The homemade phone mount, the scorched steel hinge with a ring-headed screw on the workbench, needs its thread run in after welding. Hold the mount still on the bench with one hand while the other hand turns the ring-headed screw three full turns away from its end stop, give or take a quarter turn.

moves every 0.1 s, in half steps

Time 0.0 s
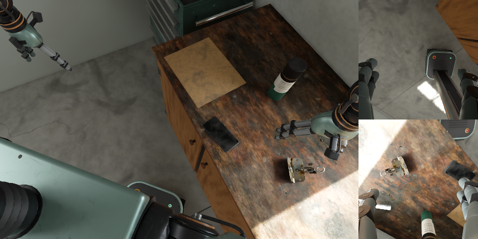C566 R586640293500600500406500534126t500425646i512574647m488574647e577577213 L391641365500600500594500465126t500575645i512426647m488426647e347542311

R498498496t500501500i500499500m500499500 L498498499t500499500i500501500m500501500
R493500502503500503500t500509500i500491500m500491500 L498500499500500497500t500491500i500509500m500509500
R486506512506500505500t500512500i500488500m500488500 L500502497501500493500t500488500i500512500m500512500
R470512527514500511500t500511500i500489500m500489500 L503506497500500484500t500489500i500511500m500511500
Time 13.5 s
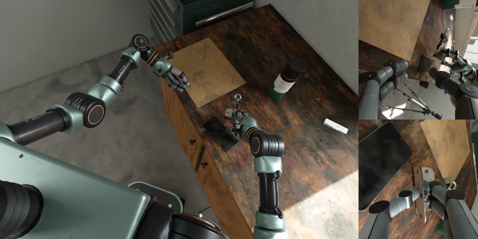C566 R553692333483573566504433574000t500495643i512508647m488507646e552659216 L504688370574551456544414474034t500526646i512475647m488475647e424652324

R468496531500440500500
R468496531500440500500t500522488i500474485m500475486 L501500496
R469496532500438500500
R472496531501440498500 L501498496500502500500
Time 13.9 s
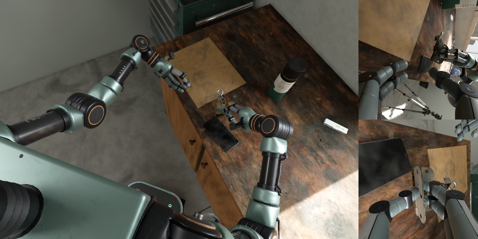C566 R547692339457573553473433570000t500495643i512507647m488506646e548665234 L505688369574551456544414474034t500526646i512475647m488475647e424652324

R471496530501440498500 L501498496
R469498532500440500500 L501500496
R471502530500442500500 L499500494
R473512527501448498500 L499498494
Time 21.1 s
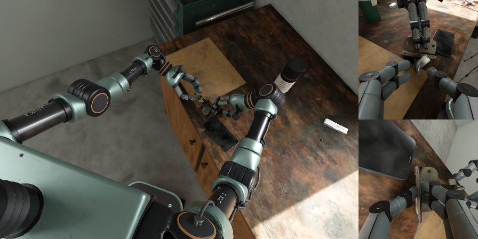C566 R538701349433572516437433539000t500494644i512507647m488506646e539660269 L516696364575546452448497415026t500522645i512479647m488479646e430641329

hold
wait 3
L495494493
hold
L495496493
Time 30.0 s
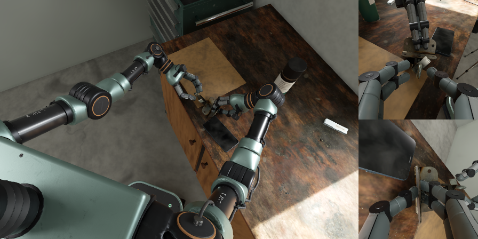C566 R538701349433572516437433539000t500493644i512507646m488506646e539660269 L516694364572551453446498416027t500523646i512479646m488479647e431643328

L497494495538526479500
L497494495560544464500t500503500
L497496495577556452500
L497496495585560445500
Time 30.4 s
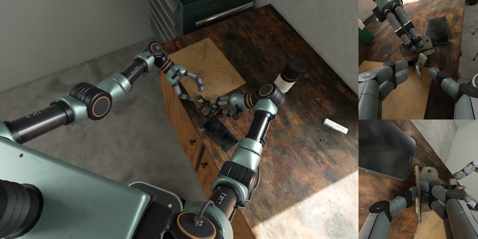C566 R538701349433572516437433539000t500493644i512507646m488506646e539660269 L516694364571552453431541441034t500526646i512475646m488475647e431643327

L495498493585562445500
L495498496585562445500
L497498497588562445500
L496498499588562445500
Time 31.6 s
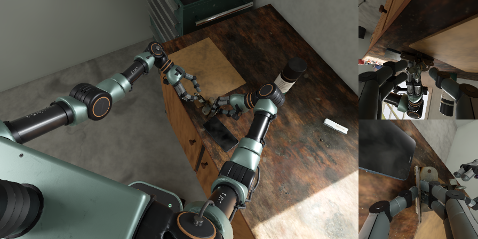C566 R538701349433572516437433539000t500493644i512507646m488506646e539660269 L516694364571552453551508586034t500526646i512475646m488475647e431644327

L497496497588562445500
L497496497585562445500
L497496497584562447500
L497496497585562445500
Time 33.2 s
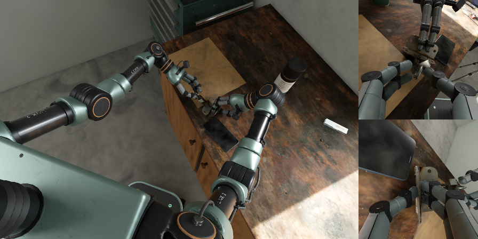C566 R538701349433572516437433539000t500493644i512507646m488506646e539660269 L516694364571552453464470412017t500517645i512483646m488483646e431644327

L495496496t500496500i500504500m500505500
Lt500496500i500504500m500505500
Lt500496500i500504500m500501500
Lt500497500i500504500m500499500
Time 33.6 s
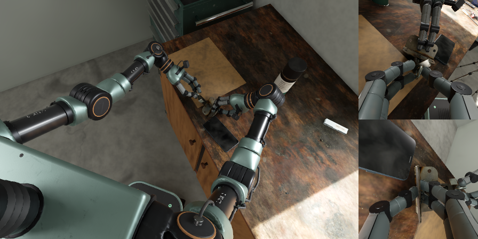C566 R538701349433572516437433539000t500493644i512506646m488506646e539660269 L516694364571552453463470412008t500513645i512487646m488487647e431643327

Lt500493497i500505498m500507497
Lt500485493i500511496m500515495
L497496497499496502500t500491496i500506498m500511497
L497496497484486510500i500505498m500506498
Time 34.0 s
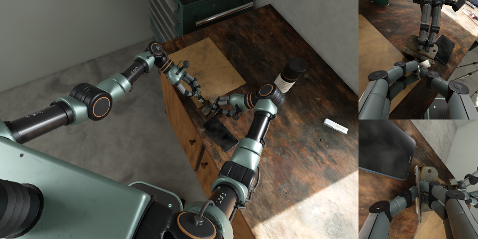C566 R538701349433572516437433539000t500493644i512507646m488506646e539660269 L516694364571552453464470412000t500507644i512492645m488492645e431644327

L495496496465474521500t500493497i500505498m500505498
L495496496443458536500t500492497i500507498m500506498
L497498497426448548500t500493497i500505498m500505498
L497496497416440553500
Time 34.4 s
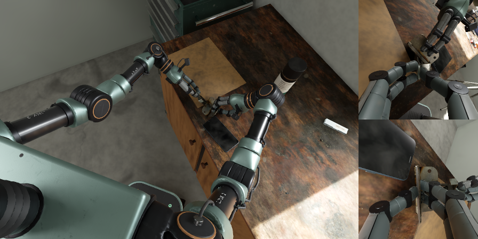C566 R538701349433572516437433539000t500493644i512507646m488506646e539660269 L516694364571552453499435424000t500507644i512492645m488492646e431644327

L497496497416438553500t500494497
L495498496415436555500
L495496496415438555500t500495498i500504499
L495496496413438554500m500504499
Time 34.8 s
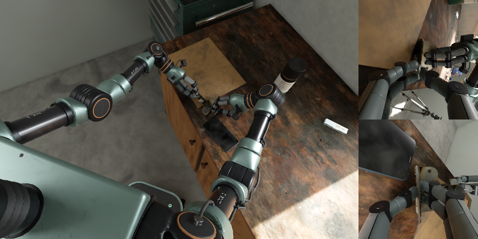C566 R538701349433572516437433539000t500493644i512507646m488506646e539660269 L516694364571553454552416484000t500508644i512492645m488492646e431644327

L495496496416438553500t500496498i500503499
L495498496416438553500m500503499
L495498496415438555500t500497499i500502499
L495496496413438554500t500498499m500502499
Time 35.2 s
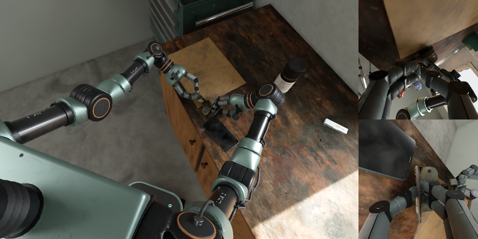C566 R538701349433572516437433539000t500493644i512507646m488506646e539660269 L516694364571553453570454554000t500508644i512492645m488492646e431644327

L495496496416438553500
L495498496415436555500t500497499
L497498495416438553500
L497496495415438555500m500503499
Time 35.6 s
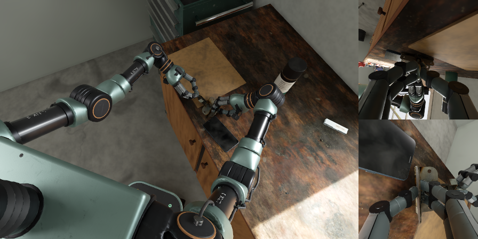C566 R538701349433572516437433539000t500493644i512507646m488506646e539660269 L516694364571553454541522588000t500509645i512492645m488492646e431645326

L497496497415440555500t500496498
Rt500520489m500474483 L497496497416440553500
L497496497413436554500t500497499m500502500
L495496496416438553500
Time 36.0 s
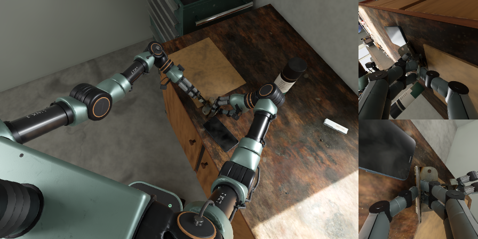C566 R538701349433572516437433539000t500493644i512507646m488506646e539660269 L516694364571552453493572569000t500508644i512492645m488492646e431644327

L495496496415438555500
L495496496414438556500
L498496496416438553500t500498499i500501500
L498496496416438553500t500499499m500501499
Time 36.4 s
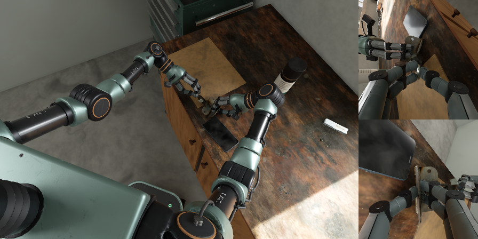C566 R538701349433572516437433539000t500493644i512506646m488505646e539660269 L516694364571552453439579496000t500508645i512491645m488492647e431644327

L497496495415438555500t500499500i500500501m500501500
L497496497415438555500t500500501
L497496497417440552500t500498500i500501500
L497496497432450543500t500499499
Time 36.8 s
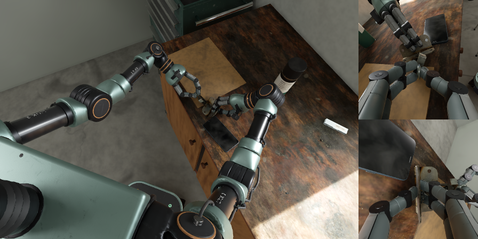C566 R538701349433572516437433539000t500493644i512506646m488505646e539660269 L516694364571552453433531432001t500509645i512491646m488491647e431644326

L497498497448462533500t500499499
L497496497473480517500t500499500i500501500m500501500
L497496497t500501500i500499500m500499500
Lt500502500i500497500m500498500
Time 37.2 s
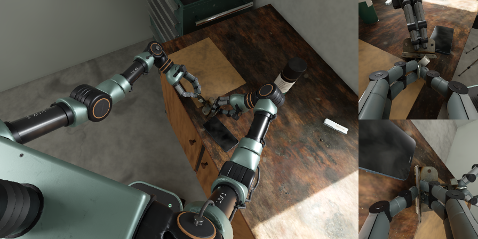C566 R538701349433572516437433539000t500493644i512506646m488505646e539660269 L516694364571552453444502417001t500509645i512491646m488491647e431644326

Lt500504500i500496500m500496500
Lt500505500i500495500m500495500
Lt500512500i500489500m500489499
Lt500510500i500491500
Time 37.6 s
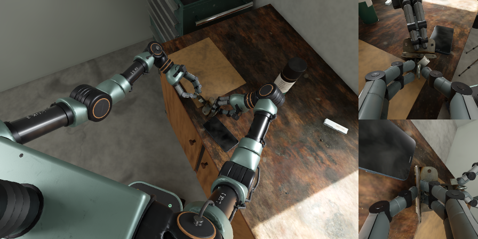C566 R538701349433572516437433539000t500493644i512506646m488505646e539660269 L516694364571552453444503417013t500515645i512485646m488485647e431644326

Lm500493500
hold
hold
hold
L495496496515512491500t500504500i500496500m500496500
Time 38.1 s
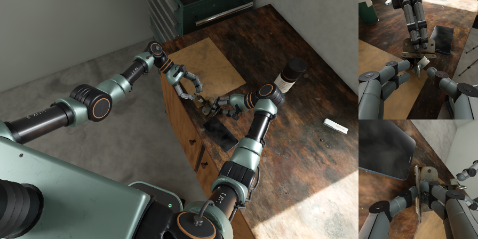C566 R538701349433572516437433539000t500493644i512506646m488505646e539660269 L516694364571552453444503417026t500522645i512479646m488479647e431644326

L495496496532524479500
L495496496553540466500
L497498495568550457500
L497498497574554452500
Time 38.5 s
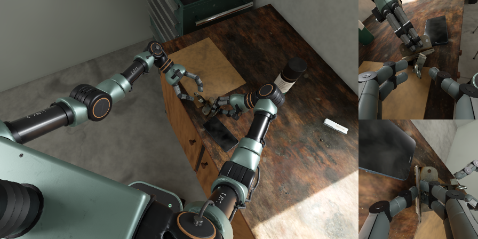C566 R538701349433572516437433539000t500493644i512506646m488505646e539660269 L516694364571552453432534435034t500526645i512475646m488475647e431644327

L497498495577556452500
L495496496577556452500
L497498495577556452500
L497498497576556451500
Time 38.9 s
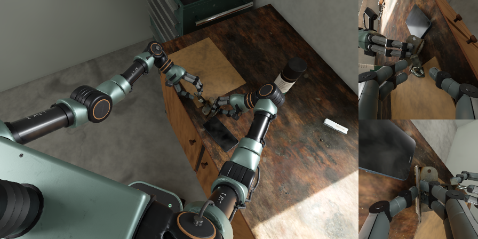C566 R538701349433572516437433539000t500493644i512506646m488505646e539660269 L515694364571553453438578495034t500526645i512475646m488475647e431645326

L497498497576556451500
L496496499577556452500
L496498499577558452500
L497498497579558450500
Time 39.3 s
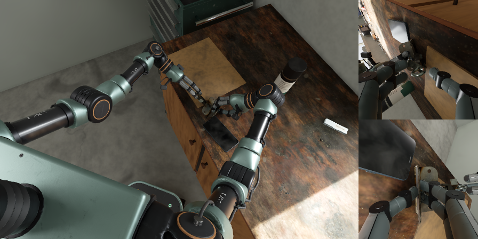C566 R538701349433572516437433539000t500493644i512506646m488505646e539660269 L515694364571553453484576563034t500526645i512475646m488475647e431645326

L497498497579558450500t500496500i500504500m500505500
L497498497577556452500t500495500i500505500
L497496497574554452500m500505500
L497496497564546459500t500496500i500505500m500504500
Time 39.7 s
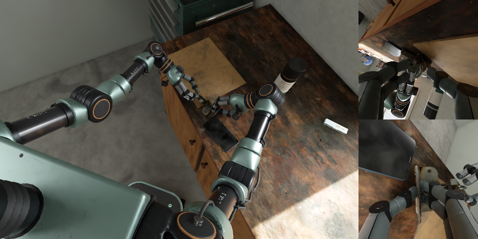C566 R538701349433572516437433539000t500493644i512506646m488505646e539660269 L516694364571553454536529589026t500522645i512479646m488479647e431645326

L497498497544534471500t500494499i500504499m500505499
L497498497524518483500t500497500i500503500m500503500
Lt500496500i500504500m500505500
Lt500496500m500504500
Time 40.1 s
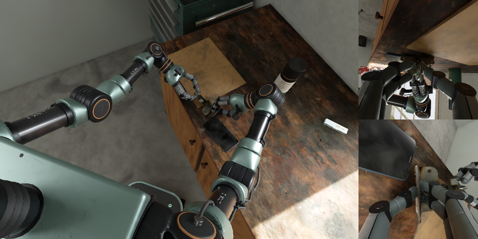C566 R538701349433572516437433539000t500493644i512506646m488505646e539660269 L515694364571553454552504585017t500518645i512483646m488483647e431645326

Lt500496500i500504500m500505500
L497496497t500496500i500504500m500505500
Lt500496500i500504500m500504500
Li500504500
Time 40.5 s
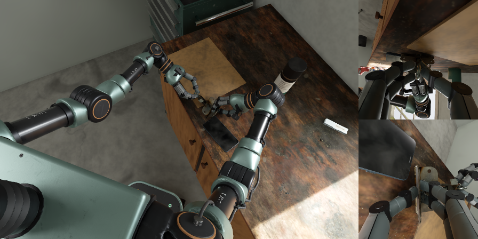C566 R538701349433572516437433539000t500493644i512506646m488505646e539660269 L515694364571553454552504585007t500513645i512487646m488489647e431645326

Lt500491496i500507497m500508497
Lt500482491i500514494m500515493
L497496497499498502500t500481490i500515493m500517492
L497496497487490510500t500489495i500509497m500509496
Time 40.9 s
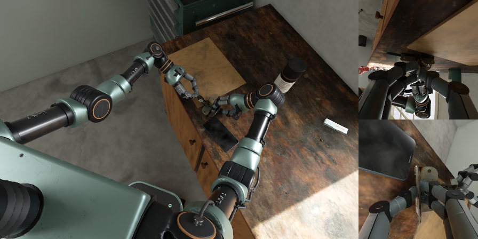C566 R538701349433572516437433539000t500493644i512506646m488505646e539660269 L516694364571553454552505585000t500507643i512492645m488493645e431645326

L494496498468478521500t500491496i500507497m500508497
L494496498448462533500t500492496m500507497
L494496498435450543500i500506498m500506498
L495496496426444548500t500493497i500505498
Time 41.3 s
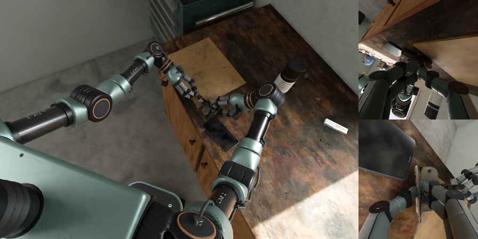C566 R538701349433572516437433539000t500493644i512506646m488505646e539660269 L515694364571553453525543587000t500508644i512492645m488493645e431645326

L497496497424444549500m500505498
L497496497424444549500t500494497i500505498
L497496497427446546500i500504498m500504498
L495496496437454540500t500495498
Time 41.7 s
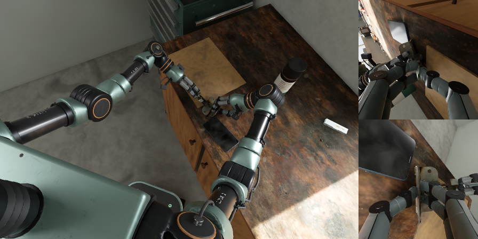C566 R538701349433572516437433539000t500493644i512506646m488505646e539660269 L516694364571553453474581552000t500508644i512492645m488493645e431644326

L495496496456466529500t500496498i500503499m500503499
L495496496476480517500t500499500i500501500m500501500
Rt500521489i500476486 Lt500501500i500499500m500499500
Lt500502500i500498500m500498500
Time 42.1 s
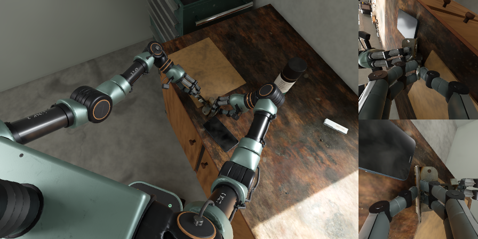C566 R538701349433572516437433539000t500493644i512506646m488505646e539660269 L515694364571553454455585529001t500509644i512491646m488492646e431645326

Lt500503500i500497500m500497500
Lt500504500i500496500m500496500
Lt500510500i500490500m500489500
Lt500510501i500491501
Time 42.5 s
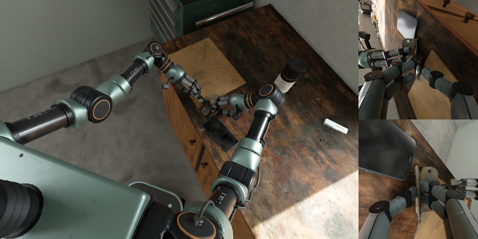C566 R538701349433572516437433539000t500493644i512506646m488505646e539660269 L515694364571553454455585529015t500516645i512484645m488485646e431645326

Li500493501m500492501
Lt500504501i500496501m500496501
hold
hold
L492494501t500504500i500496500m500496500
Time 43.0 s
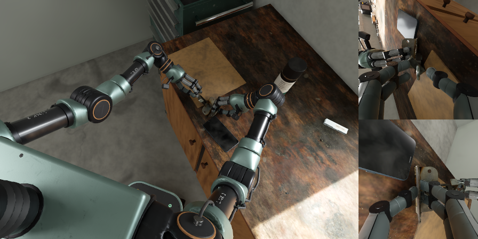C566 R538701349433572516437433539000t500493644i512506646m488505646e539660269 L515694364571553454455585529025t500522646i512479647m488479647e431645326

L486488504t500504500
L473480511
L463470517t500503500i500497500m500496500
R498490499 L457462522t500511500i500489500m500489500
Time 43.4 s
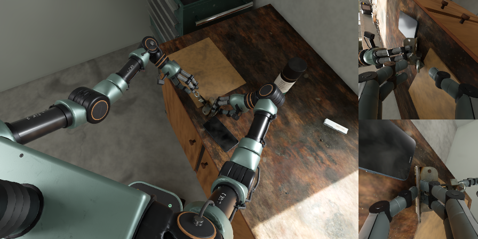C566 R538701349433572516437433539000t500493644i512506646m488505646e539660269 L510690367571554454455584529035t500527646i512475647m488474647e429647326

R497482497 L456454523t500519500i500481500m500481500
R500474497501502498500 L456448523t500525500i500475500m500475500
R501472493501508498500 L458444523t500524500i500475500m500475500
R508470486500520500500 L461440520
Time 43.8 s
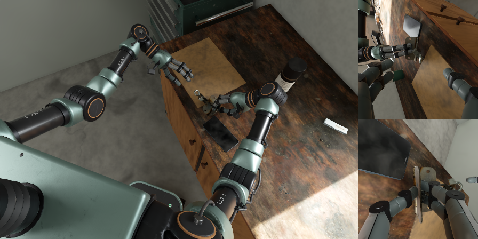C566 R538697348434573519438433541000t500493644i512506646m488505646e539661267 L502679373571553454455585529089t500554646i512448647m488448647e424648328

R515468478500534500500 L465438518
R523474472502548501500 L472442513
R525484466502556501500 L477450510
R527492463502558501500 L482464506
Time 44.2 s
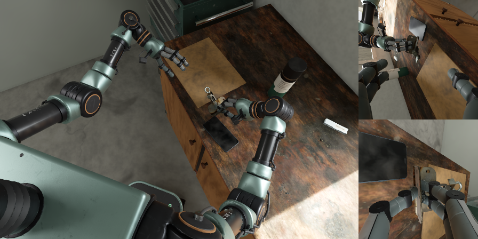C566 R543693343445573540456433560000t500493644i512506646m488505646e544665250 L496669376571554454455584529099t500558646i512442647m488442647e422646331

R526494464502558501500 L490476502
R526496467502560501500 L494488501
R526496464502562501500 L496494499
R526496464502560501500
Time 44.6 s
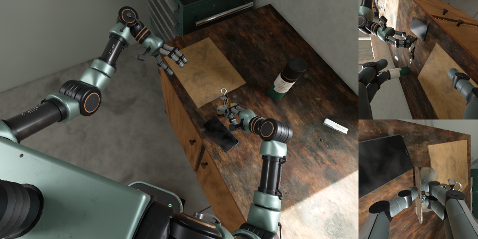C566 R550693337466573560485433573000t500493644i512506646m488505646e549663228 L496666377571553454455585529099t500558646i512442647m488442647e421646332

R527496463500560500500
R526496464500560500500
R528494466502560501500
R529496464502560501500
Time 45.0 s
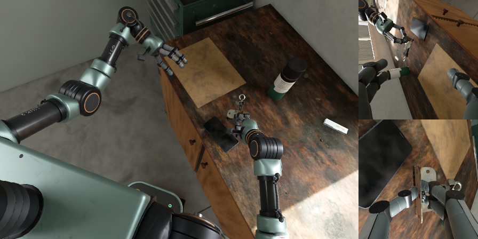C566 R557693330494573568517433572000t500493644i512506646m488505646e553657212 L496667377571553454455585529099t500558646i512442647m488442647e421646332

R530496463502560501500
R531496461500560500500
R534494461500560500500
R537496458500562500500
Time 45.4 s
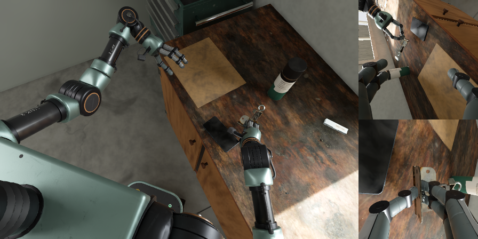C566 R565692322523573565545433559000t500493644i512507646m488505646e552655205 L496666377571553454455585529099t500558646i512442647m488442647e421645332

R541496456501562498500
R546496450501562498500
R551496446500560500500
R560496438498560499500
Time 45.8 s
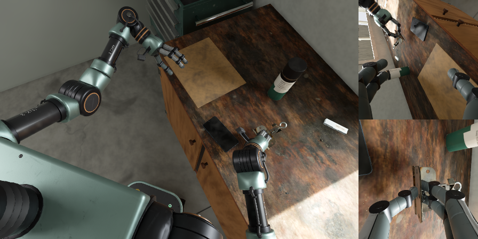C566 R573692313545573552564433538000t500493644i512506646m488505646e548657203 L496667377571553454455585529099t500558646i512442647m488442647e421645332

R568496431498560499500
R572496427500554500500
R573496428500546500500
R567494433498536499500
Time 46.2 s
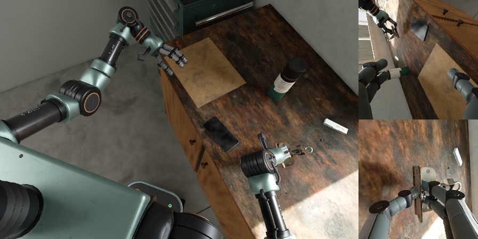C566 R590692296562573530574433509000t500493644i512507647m488505646e559645200 L496667377571553454455585529099t500558646i512442647m488442647e421645332

R558498441498526499500
R546512452500520500500
R537528460500516500500
R520528475500510500500
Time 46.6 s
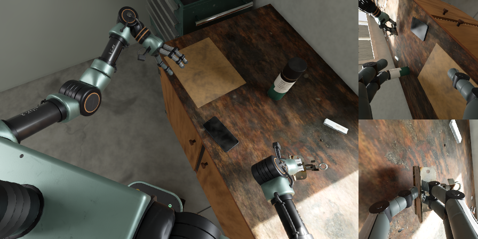C566 R600696287565573521575433500000t500493644i512507647m488505646e568629199 L496667377571553454455585529099t500558646i512442647m488442647e421646332

R504518488
R498514496
R497512497
R498508499
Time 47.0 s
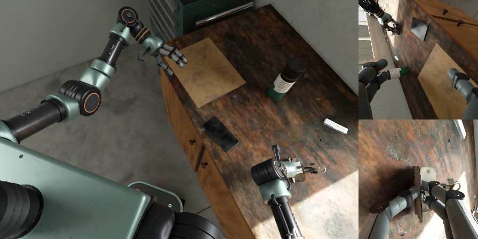C566 R600700287565573520575433499000t500493644i512506647m488505646e564635198 L496667377571553454455585529099t500558646i512442647m488442647e421646332

R497506497
R497504497
R497502497
hold
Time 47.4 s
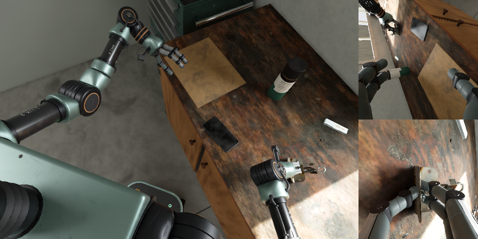C566 R600701287565573520574433499000t500493644i512506646m488505646e562638198 L496666377571553454455585529099t500558646i512442647m488442647e421645332

hold
hold
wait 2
L499500502
hold
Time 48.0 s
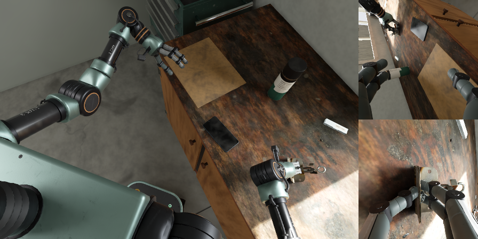C566 R600701287566573520574433499000t500493644i512506646m488505646e562638198 L496667377571553454455585529099t500558646i512442647m488442647e421645332

hold
hold
R498496499
hold
hold
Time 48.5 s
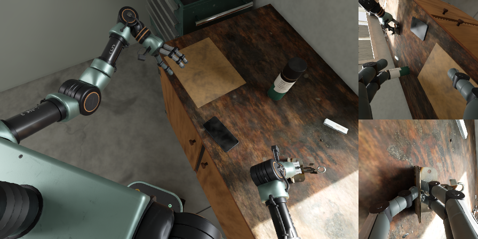C566 R600701287565573520574433499000t500493644i512506646m488505646e562638198 L496667377571553454455585529099t500558646i512442647m488442647e421645332

hold
Rt500519490i500479488m500478486
Rt500508496i500491496m500490495
Rt500499500i500501500m500501500
Rt500498500i500502500m500502500
Rt500497500i500503500m500503500
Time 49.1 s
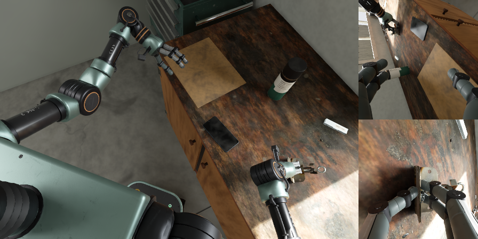C566 R600701287565573520574433499000t500492645i512508647m488507646e562638198 L496667377571553454455585529099t500558646i512442647m488442647e421645332

Rt500496500i500503500m500503500
Rt500489500i500510500m500510500
R497498497
Rt500494501m500508501
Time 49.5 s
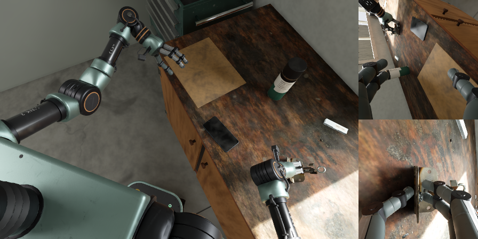C566 R600701287565573520574433499012t500484645i512514647m488513646e562638198 L496667377571553454455585529099t500558646i512442647m488442647e421645332

hold
Rt500499500i500502499m500503500
R495494496t500499500i500501500
R491490495i500501500
